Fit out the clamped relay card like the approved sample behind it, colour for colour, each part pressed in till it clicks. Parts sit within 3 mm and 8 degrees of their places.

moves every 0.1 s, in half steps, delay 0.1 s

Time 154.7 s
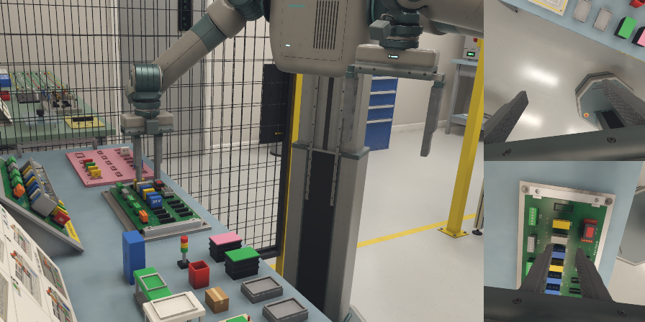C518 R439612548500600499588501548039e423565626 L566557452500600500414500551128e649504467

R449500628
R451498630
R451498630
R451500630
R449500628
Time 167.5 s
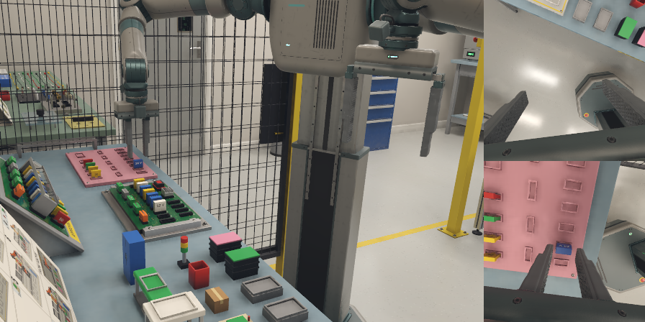C518 R420616606500600500588500548039e409502677 L566558451500600500414500551128e648504467

hold
hold
R502500501
R503500500
hold
R503498502
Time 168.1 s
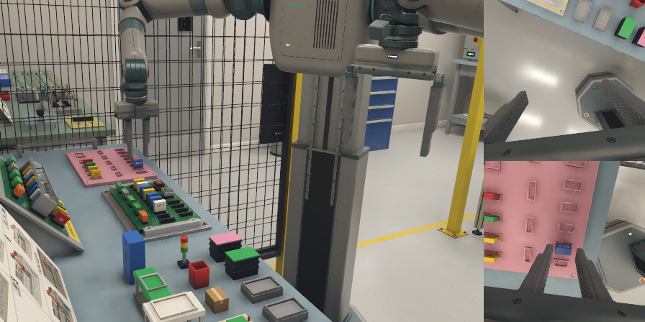C518 R421616606500600500588500548039e409503677 L566557451500600500414500551128e648504467

hold
hold
hold
R501506498
R501516498
R501530498
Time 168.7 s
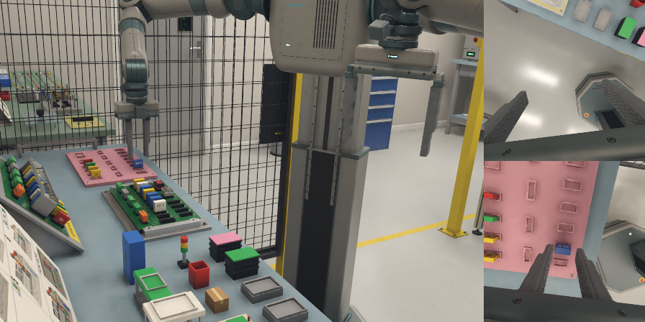C518 R421616606500600500588500548039e409503677 L566557451500600500414500551128e648504467

R500538500
R502534501
R502520501
R502508501
hold
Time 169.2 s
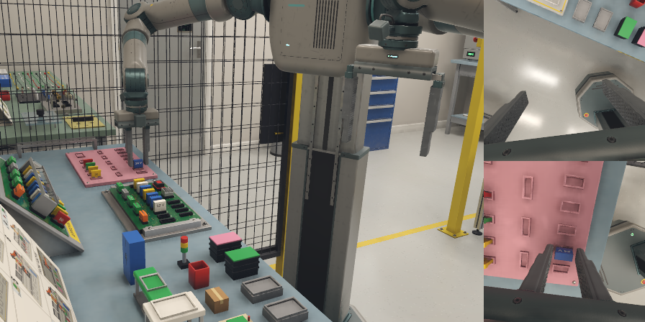C518 R421623606500600500588500548039e412513679 L566557452500600500414500551128e648504467

hold
R502498501499500502461
hold
hold
hold
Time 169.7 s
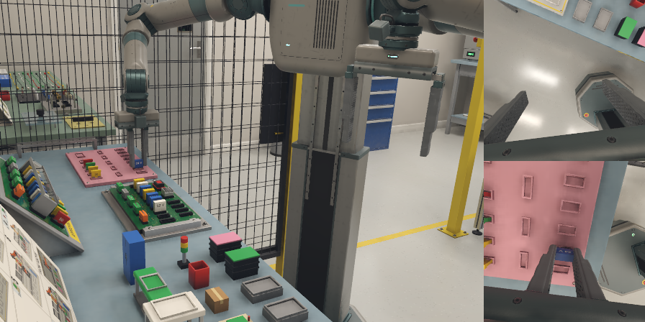C518 R421623605500600500588500548028e412514679 L566557451500600500414500551128e648504467

R502492501
R502470501
R504444495
R513428468
R529426437
